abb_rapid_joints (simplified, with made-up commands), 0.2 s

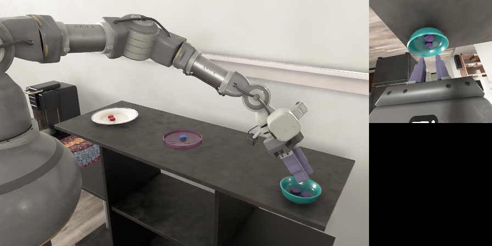R joints 26 91 -63 71 61 28 30, 307 -628 712, -22 -60 -77, 94 -34 0, 27. Torso joints 60. Camera -436 -524 1137, 89 24 -38, 26 -97 -1
MoveAbsJ [25.5,90.7,-63.1,71.1,60.6,27.5,30.4], v10, fine, tool0;
g_MoveTo 27.2;
Set_torso [60.3];

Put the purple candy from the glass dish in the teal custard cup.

MoveAbsJ [25.4,90.7,-63.2,71.2,60.5,27.5,30.5], v10, fine, tool0;
